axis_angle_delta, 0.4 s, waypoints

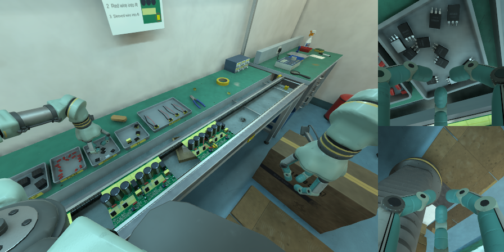R 416 -161 280, 1 0 -100, -26 -96 0, 17, tips 0 -17 146, 14 8 147, -14 8 147. L 362 613 119, -1 0 -100, 94 -34 -1, 26, tips 0 21 133, 18 -11 133, -18 -11 133. Base. Head 22 42. Camera 127 55 671, 67 27 -69, 38 -93 1

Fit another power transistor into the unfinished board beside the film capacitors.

right position: 0.0 0.0 0.0; rotation: -0.77 -0.57 0.29 0.1; gripper: 1.7; thumb: 0.0 0.0 0.0; index: 0.0 0.0 0.0; middle: 0.0 0.0 0.0
left position: 0.0 0.4 -1.6; rotation: -0.03 0.00 -1.00 2.5; gripper: 2.6; thumb: 0.0 0.0 0.0; index: 0.0 0.0 0.0; middle: 0.0 0.0 0.0
base: 0.0 0.0 0.0
head: -0.1 0.0
